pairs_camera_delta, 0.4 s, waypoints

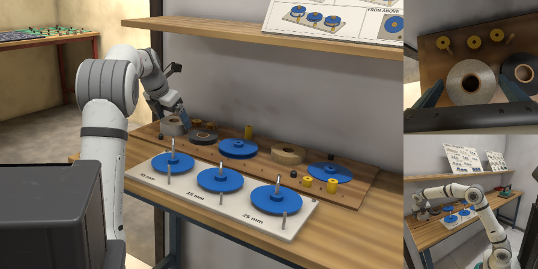R -87 -43 1152, 30 67 68, 75 27 -60, 104. Base. Camera 438, 3 -92 -38

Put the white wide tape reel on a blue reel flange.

position x=+0 y=+2 z=+1 grip=-26 | base forward=+0 left=+0 turn_left=+0.0
